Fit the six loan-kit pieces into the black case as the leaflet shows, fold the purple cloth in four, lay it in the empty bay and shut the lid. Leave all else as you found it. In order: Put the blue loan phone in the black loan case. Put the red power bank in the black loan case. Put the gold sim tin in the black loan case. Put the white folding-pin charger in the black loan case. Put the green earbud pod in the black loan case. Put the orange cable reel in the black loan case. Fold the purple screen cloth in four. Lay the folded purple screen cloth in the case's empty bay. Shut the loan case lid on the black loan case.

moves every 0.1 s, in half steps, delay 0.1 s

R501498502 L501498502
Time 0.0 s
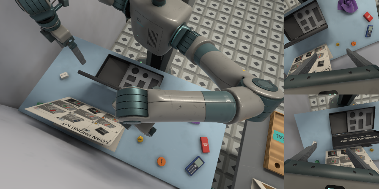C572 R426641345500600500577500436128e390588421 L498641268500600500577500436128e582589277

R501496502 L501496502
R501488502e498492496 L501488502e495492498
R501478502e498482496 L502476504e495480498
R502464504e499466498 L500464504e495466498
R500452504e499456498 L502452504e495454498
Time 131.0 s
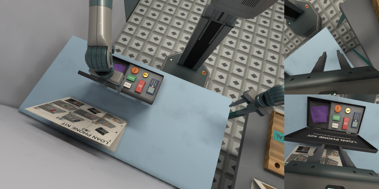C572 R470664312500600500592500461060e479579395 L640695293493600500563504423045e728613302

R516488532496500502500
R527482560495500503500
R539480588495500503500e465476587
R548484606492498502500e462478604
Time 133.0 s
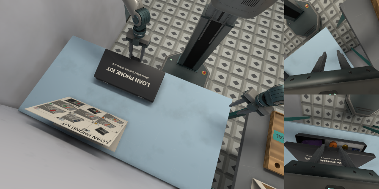C572 R498700376489596475592500460060e466595456 L641695293493600500563504423045e728613302

R508584521498500501500e504550489
R506558513500500500500
R504532509
hold
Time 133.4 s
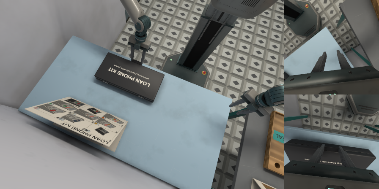C572 R499711377488595472592500460060e467601456 L640695293493600500563504423045e728613302

hold
hold
hold
R504510507502500499520
hold
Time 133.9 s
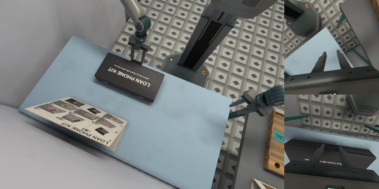C572 R499711377488595472592500460065e467601456 L641695293493600500563504423045e728613302

hold
hold
R501484502
R504464507
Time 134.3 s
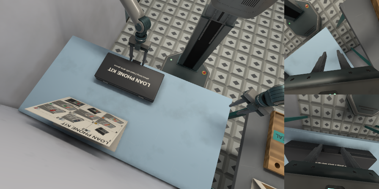C572 R499712378488596473592500460080e467601456 L640695293493600500563504423045e728613302

R505434511502500499500
R506408517507500496500
R506386517515500495500
R508376516524500490500
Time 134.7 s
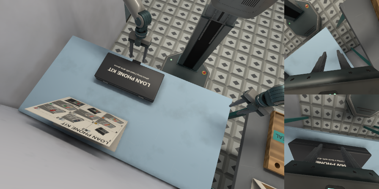C572 R500700380490596476592500460080e467597462 L641695293493600500563504423045e728613302

R509382513528500488500
R510400511528498488500
R507430510521498492500
R505460506
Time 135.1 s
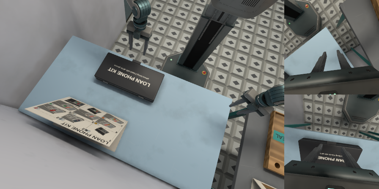C572 R501683382495599489592500461080e467591462 L641695293493600500563504423045e728613302

R502482504505500497500
hold
hold
R503498501
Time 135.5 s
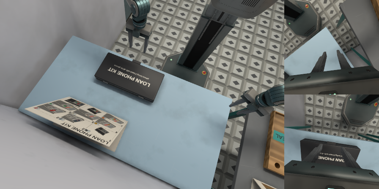C572 R501681382497600492592500461080e467591461 L640695293493600500563504423045e728613302

hold
hold
hold
hold
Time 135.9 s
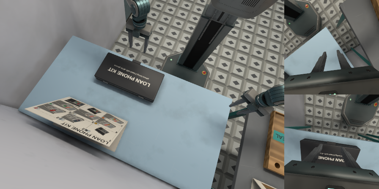C572 R501681382497600492592500461080e467591461 L641695293493600500563504423045e728613302

hold
hold
hold
hold
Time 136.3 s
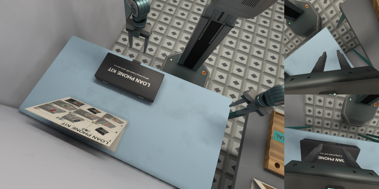C572 R501681382497600492592500461080e467591461 L641695293493600500563504423045e728613302

done
